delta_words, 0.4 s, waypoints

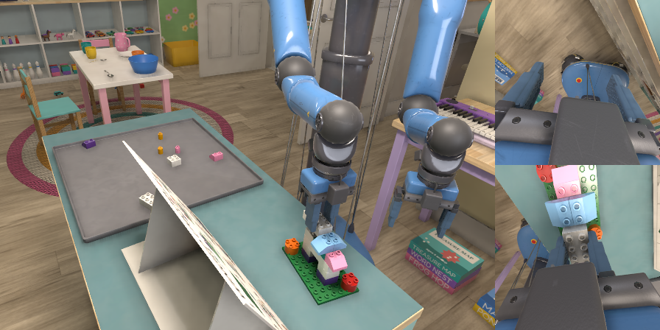R 168 480 560, 0 100 0, -93 0 -36, 30. L 403 528 616, 0 100 0, -96 0 29, 94. Base. Camera 1394, 2 53 85, 100 -4 0

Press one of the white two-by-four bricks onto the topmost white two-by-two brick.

R down 12 near 2 tipaway 0 close 30 L right 0 B500500500
